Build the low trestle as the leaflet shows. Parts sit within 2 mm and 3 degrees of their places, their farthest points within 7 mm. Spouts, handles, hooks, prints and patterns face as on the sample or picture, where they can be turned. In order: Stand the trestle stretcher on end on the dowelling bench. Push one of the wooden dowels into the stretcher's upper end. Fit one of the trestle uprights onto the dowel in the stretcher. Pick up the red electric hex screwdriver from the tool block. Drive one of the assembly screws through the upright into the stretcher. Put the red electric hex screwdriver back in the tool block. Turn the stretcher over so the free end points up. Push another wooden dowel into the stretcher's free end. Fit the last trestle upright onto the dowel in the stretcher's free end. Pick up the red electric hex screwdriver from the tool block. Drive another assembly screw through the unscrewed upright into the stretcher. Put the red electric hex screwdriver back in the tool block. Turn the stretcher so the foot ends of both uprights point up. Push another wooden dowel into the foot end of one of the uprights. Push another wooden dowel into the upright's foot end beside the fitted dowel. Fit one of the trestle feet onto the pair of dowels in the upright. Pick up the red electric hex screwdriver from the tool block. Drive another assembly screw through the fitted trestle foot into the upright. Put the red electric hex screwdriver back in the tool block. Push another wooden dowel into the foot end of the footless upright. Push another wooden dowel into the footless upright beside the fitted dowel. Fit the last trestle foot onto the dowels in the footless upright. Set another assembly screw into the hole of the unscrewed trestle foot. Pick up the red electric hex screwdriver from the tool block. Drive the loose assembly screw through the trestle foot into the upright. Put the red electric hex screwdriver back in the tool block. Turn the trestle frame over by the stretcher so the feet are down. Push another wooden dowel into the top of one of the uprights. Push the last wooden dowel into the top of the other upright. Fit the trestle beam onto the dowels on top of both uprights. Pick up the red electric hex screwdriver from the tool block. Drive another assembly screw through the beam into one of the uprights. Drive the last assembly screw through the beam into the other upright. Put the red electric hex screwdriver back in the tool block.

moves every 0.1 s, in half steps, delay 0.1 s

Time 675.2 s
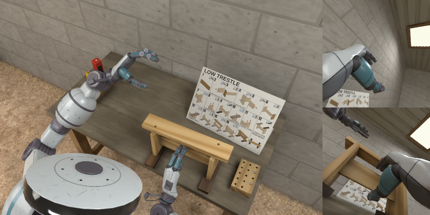C550 R506779409547510588505400509098t521499653i530617655m505618655e562796277 L474687450585500448463571439090t521497653i529387655m506387655e343773412

R521502542e505496524
R523506541495500503500e503496521
R521506540493500504500e502496519
R519508540491500504500e502496519
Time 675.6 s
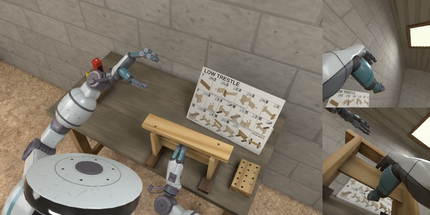C550 R511780419546514588507401512098t521499653i530617655m505618655e562796282 L474687451585500448463571439090t521497653i529387655m506387655e343773412

R520506538491500504500t500503500i500498500m500499500e504496519
R519502533493500504500t500506500i500495500m500495500e504496517
R514498526493500502500t500506500i500495500
R509496514t500506500i500495500m500495500
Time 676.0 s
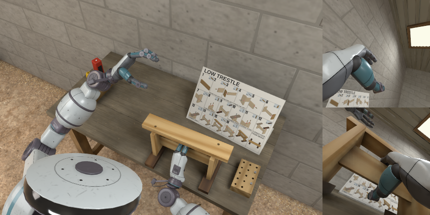C550 R515781426546519587509402517091t521503653i530614655m505615655e563795286 L474687451585500448463571439090t521497653i529387655m506387655e343773412

Rt500505500i500495500m500495500
R500500500500500502500t500505500i500495500m500495500
Rt500505500i500495500m500495500
Rt500505500i500495500m500495500
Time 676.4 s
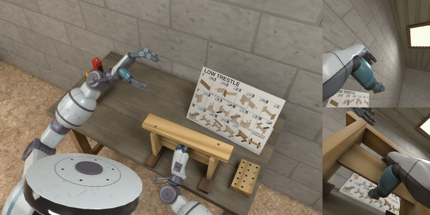C550 R515780427545521587510402518078t521509653i530608655m505609655e563795286 L474687451585500448463571439090t521497653i529387655m506387655e343773412

Rt500505500i500495500m500495500
Rt500505500i500495500m500495500
Rt500504500i500495500m500495500
Rt500504500i500495500m500495500
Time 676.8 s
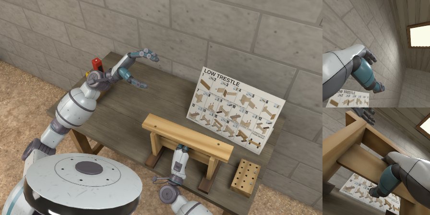C550 R515780427545521587510402518065t521516653i530600655m506602655e563795286 L474687451585500448463571439090t521497653i529387655m506387655e343773412

Rt500504500i500495500m500495500
Rt500498500i500495500m500495500
Ri500495500m500494500
Ri501500500m500494500
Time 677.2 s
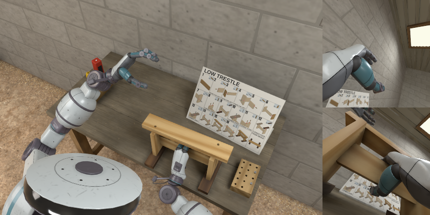C550 R515780427545521587510402518059t521516653i530595655m506596655e563795286 L474687451585500448463571439090t521497653i529387655m506387655e343773412

Ri500502500m500494500
Ri500502500m500494500
Rm500494500
Rm500494500
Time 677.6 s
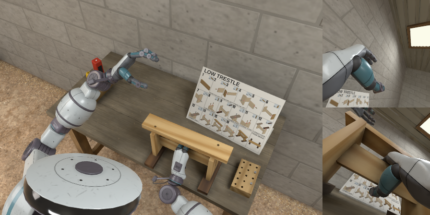C550 R515780427545521587510402518056t521514653i530596655m506587655e563795286 L474687451585500448463571439090t521497653i529387655m506387655e343773412

Rm500494500
Rm500494500
Rm500494500
Rm500494500
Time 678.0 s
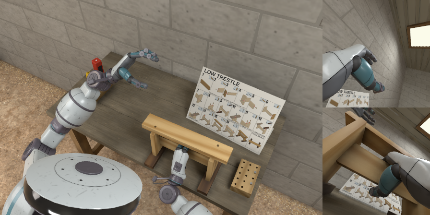C550 R515780427545521587510402518053t521514653i530596655m506580655e563795286 L474687451585500448463571439090t521497653i529387655m506387655e343773412

Rm500494500
Rm500494500
Rm500494499
Rm500494499
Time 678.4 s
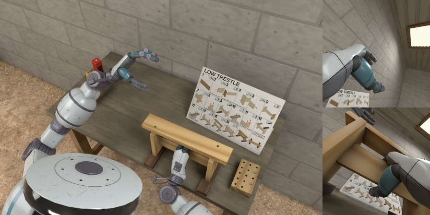C550 R515780427545521587510402518050t521514653i530596655m506573655e563795286 L474687451585500448463571439090t521497653i529387655m506387655e343773412

Rt501515499i500492499m500497498
Rt502536493i500480496m501493496
Rt504551485i500470492m501488493
Rt504546484i499474492m501485492
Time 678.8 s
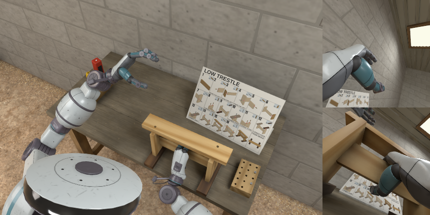C550 R515781427545521587510402518029t522527651i530585652m506568652e563795286 L474687451585500448463571439090t521497653i529387655m506387655e343773412

Rt503540487i499480495
Rt503538488i500485497m500490496 L502502500502500500500
Ri500486497 L505504503503500503500
L509508506507498504500e498490508
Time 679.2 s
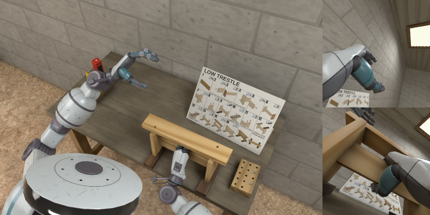C550 R515780427546520587510402518022t523529650i530579650m506564649e563795286 L474687451585501448463571440090t521497653i529387655m506387655e344772412

L513512507511498505500e499484512
Rt503541487m501492498 L516516510513498507500e501482515
L518518512517498508500e500476518
L519522515522498509500e499472520
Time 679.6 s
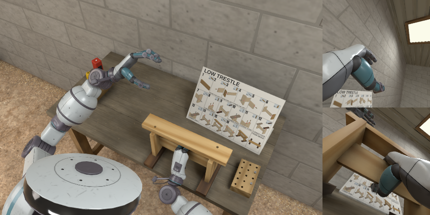C550 R515780427546520587509402518023t522529650i529579650m505565650e563795286 L477690453586509450461574446090t521497653i529387655m506387655e344769415

Rm501490496 L520526519524498512500e501468523
L521528524526498512500e498462524
L520532527530498513500e498458526
L517536531534498514500e494456525
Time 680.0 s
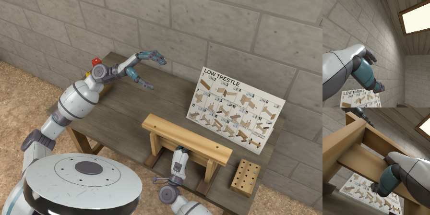C550 R515780427546520587509402518023t522529650i529579650m505565651e563795286 L482697457585525454455580460090t521497653i529387655m506387655e344761420

L512540536536498515500e495450528
L507540541537498515500e492446525
L499540545539498516500e492444525
L492542551541498518500e489442522
